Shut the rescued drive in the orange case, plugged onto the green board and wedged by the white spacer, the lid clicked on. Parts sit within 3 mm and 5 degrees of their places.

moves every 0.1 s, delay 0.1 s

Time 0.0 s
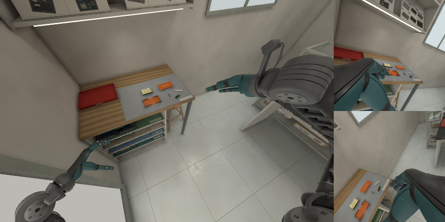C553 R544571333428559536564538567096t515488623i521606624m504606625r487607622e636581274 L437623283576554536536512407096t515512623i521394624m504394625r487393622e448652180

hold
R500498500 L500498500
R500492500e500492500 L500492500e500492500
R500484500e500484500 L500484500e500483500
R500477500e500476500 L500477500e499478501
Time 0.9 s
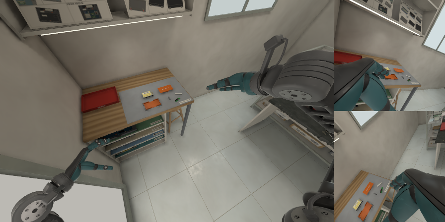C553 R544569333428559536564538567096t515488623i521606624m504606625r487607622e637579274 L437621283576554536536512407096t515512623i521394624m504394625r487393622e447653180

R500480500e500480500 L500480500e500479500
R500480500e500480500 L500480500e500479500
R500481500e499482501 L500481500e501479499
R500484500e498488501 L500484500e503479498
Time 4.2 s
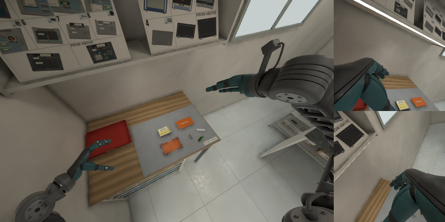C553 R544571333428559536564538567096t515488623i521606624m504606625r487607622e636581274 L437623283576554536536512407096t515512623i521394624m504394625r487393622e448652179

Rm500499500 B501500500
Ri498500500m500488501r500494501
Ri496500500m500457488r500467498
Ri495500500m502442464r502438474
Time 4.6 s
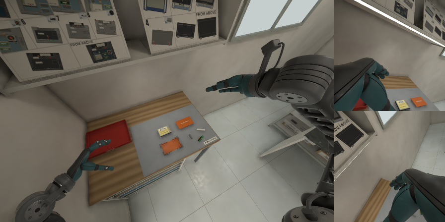C553 R544571333428559536564538567096t515488623i521606624m504603626r487606622e636581274 L437623283576554536536512407096t515512623i521394624m504394625r487393622e448652180

Rm502455454r502444453
Ri498500500m502479465r504469450
Rr502492472
Rm500498493
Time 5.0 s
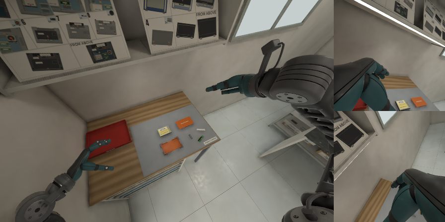C553 R544571333428559536564538567072t515488623i516604624m506545582r490541579e636581274 L437623283576554536536512407096t515512623i521394624m504394625r487393622e448652180

Rm500500495r500500495
R501508501501497499500t500510501i500490501
R504525503503490496500t500512501i500489501e491550495
R507540505504485493500t500513501i500487500e489567484
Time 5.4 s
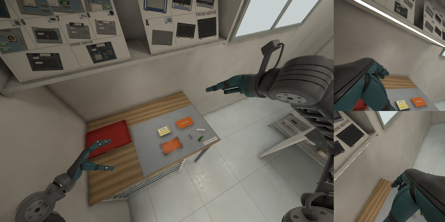C553 R544572333428559535563537568069t515490624i516603625m506543574r490540567e636584275 L437623283576554536536512407096t515512623i521394624m504394625r487393622e447652180

R510550506505483491500t500510497i499487490e489567470
R511554506506481491500t500511490i500486484e490559460
R511557506507479490500t501513483i501489484e493546455
R511558506507479489500t500509485i501490491e496532456
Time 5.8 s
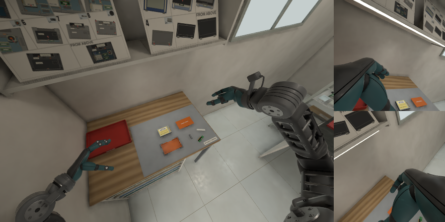C553 R548593335427566521547525585041t515507621i515582616m506543574r490540566e631611263 L437623283576554536536512407096t515512623i521394624m504394625r487393622e448652180

R511557507507479489500t501511491i501494497e498521460
R510557507506479490500t500509497i500495500e500512466
R510558507506479490500t500505499i500497500e502505474
R510558506507479490500t500502500e503501481
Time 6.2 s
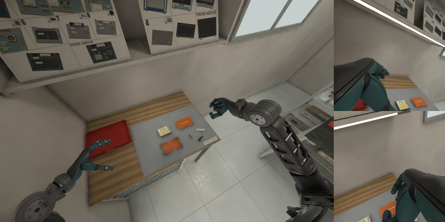C553 R553618337434575505520511597023t516520607i517573608m506543574r490540566e630622246 L437623283576554536536512407096t515512623i521394624m504394625r487393622e448652180

R510557506507479490500t500501500
R509557506506479490500t500499500
R509557506506479490500t500503498i501494498m500500499r500500498
R510557506507479490500t500500499i500499499m501500500r500501500
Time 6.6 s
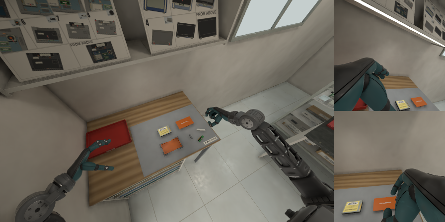C553 R557643339446584493489501599020t516522607i517571608m506543574r490540566e632621241 L437623283576554536536512407096t515512623i521394624m504394625r487393622e447652180

R510557506507479490500t501501500i500501500
R509558506507479489500m500500501r500500501
R509558506507479489500i500501501
R509557505507479490500
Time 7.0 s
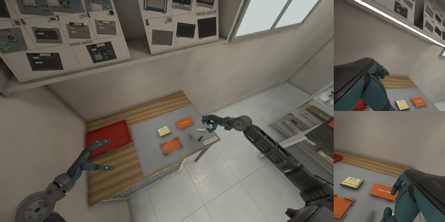C553 R562669341462592487459496591019t517523606i517570607m507543574r490541566e632619246 L437623283576554536536512407096t515512623i521394624m504394625r487393622e447652180

R509557505506479490500
R509556505506479490500
R505538503505485493500
R502515501
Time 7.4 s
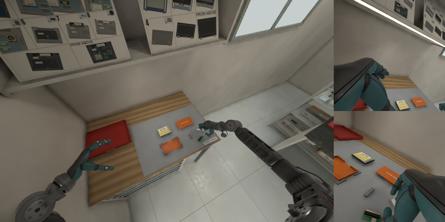C553 R567693343480597486432496573019t517523606i517570608m506543574r490540566e626624254 L437623283576554536536512407096t515512623i521394624m504394625r487393622e447652180

R501502500
hold
R499500499
R496509494
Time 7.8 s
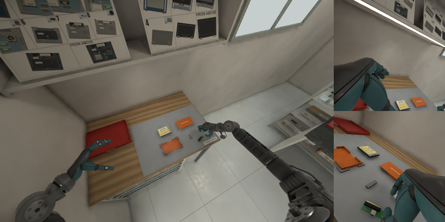C553 R567697343483598487428496569019t517523606i517570608m506543574r490540566e624625255 L437623283576554536536512407096t515512623i521394624m504394625r487393622e447652180

R493521487500499499500
R492524486
R495519491
R498515497
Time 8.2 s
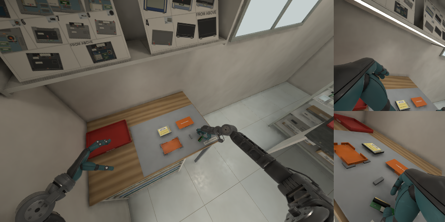C553 R565704339484598487427497569019t517523606i517570608m506543574r490540566e623628253 L437623283576554536536512407096t515512623i521394624m504394625r487393622e448652180

R500512499
R499507500
hold
R500501500
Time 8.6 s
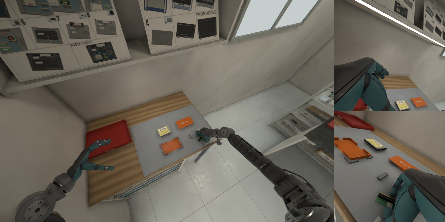C553 R564709338484598487427497569019t517523606i517570608m506543574r490540566e621630252 L437623283576554536536512407096t515512623i521394624m504394625r487393622e448652180

Rt500503500i500496500
Rt500505500i500495500
Ri501495500
Ri501495500
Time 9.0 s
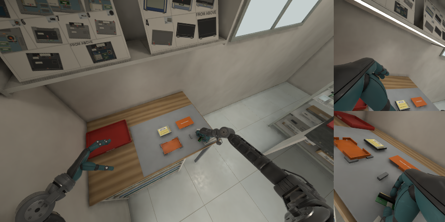C553 R565709338484598487427497569015t518525606i517567608m506543574r490540566e620630252 L437623283576554536536512407096t515512623i521394624m504394625r487393622e447652180

Ri501495500
Rt500502500i500495500
Rt500499500i500499499m500500499
Rr500500499
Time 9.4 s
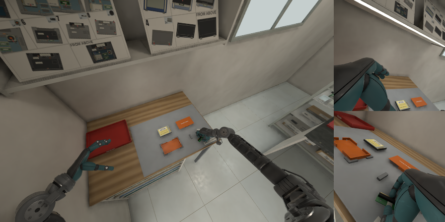C553 R564709338484598487427497569011t518527606i518563608m506543574r490540566e621630252 L437623283576554536536512407096t515512623i521394624m504394625r487393622e448652180

Rm500500498r500500498
Ri500499500
hold
hold
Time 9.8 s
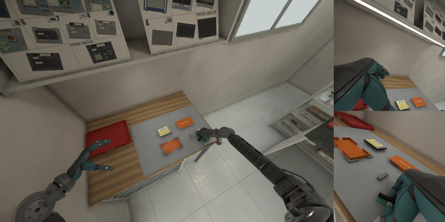C553 R564709338484598487427497569012t518527606i518563607m506543572r490540564e620630252 L437623283576554536536512407096t515512623i521394624m504394625r487393622e447652180

R500497499
R500492499
R497482499500503500500t500501500m500500499r500500499
R492476498500507500500
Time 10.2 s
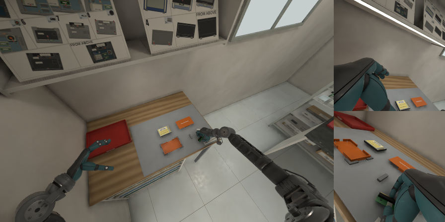C553 R564707338484598487428497569012t518526606i518563608m506543572r490540564e621629252 L437623283576554536536512407096t515512623i521394624m504394625r487393622e448652180

R481482494500516500500e498508481
R469492491499524500500e481525469
R462499488499529501500e467534464
R461500490500531501500
